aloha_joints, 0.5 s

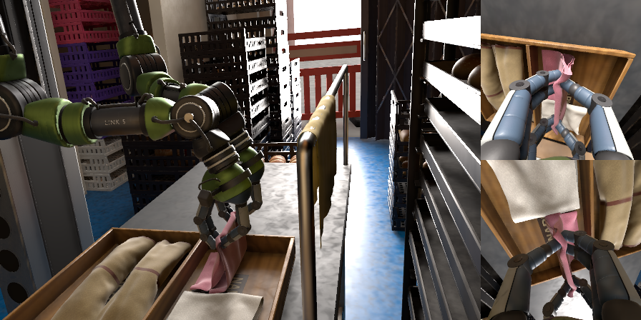R joints -9 -3 93 -9 -63 -164, 466 -171 114, -20 -1 -98, -98 8 20, 0, tips 0 -7 142, 12 8 145, -12 8 145. L joints -39 12 75 -20 -67 -134, 463 -66 115, -20 0 -98, 98 4 -20, 0, tips 0 6 143, 12 -8 145, -12 -8 145. Torso joints 836. Base. Camera 719 -800 470, -29 91 -29, 96 28 -8
[-0.681, 0.217, 1.315, -0.354, -1.165, -2.343, 0.00, 0.000, 0.006, 0.143, 0.012, -0.008, 0.145, -0.012, -0.008, 0.145, -0.161, -0.045, 1.626, -0.154, -1.101, -2.869, 0.00, 0.000, -0.007, 0.142, 0.012, 0.008, 0.145, -0.012, 0.008, 0.145, 0.836, 0.000, 0.000, 0.000]

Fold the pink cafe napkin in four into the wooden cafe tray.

[-0.625, 0.333, 1.051, -0.348, -1.013, -2.349, 0.00, 0.000, -0.001, 0.140, 0.012, -0.001, 0.143, -0.012, -0.002, 0.143, -0.150, 0.080, 1.386, -0.157, -0.999, -2.864, 0.00, 0.000, -0.003, 0.140, 0.012, 0.003, 0.142, -0.012, 0.003, 0.143, 0.836, 0.000, 0.000, 0.000]
